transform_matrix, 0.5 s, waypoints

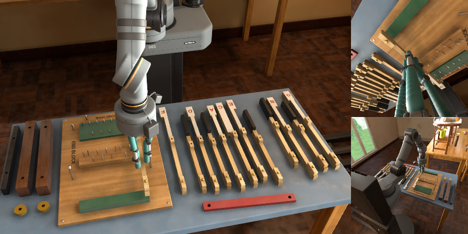R 550 -122 76, 0 0 -100, 0 -100 0, 20. Base. Camera 1219 -150 840, -72 14 -67, 19 98 0
matrix: 1.000 0.000 -0.003 0.550 0.000 -1.000 -0.003 -0.122 -0.003 0.003 -1.000 0.076; gripper: 0.020
base: 0.000 0.000 0.000

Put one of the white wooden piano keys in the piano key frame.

matrix: 1.000 0.000 -0.005 0.550 0.000 -1.000 -0.003 -0.122 -0.005 0.003 -1.000 0.063; gripper: 0.012
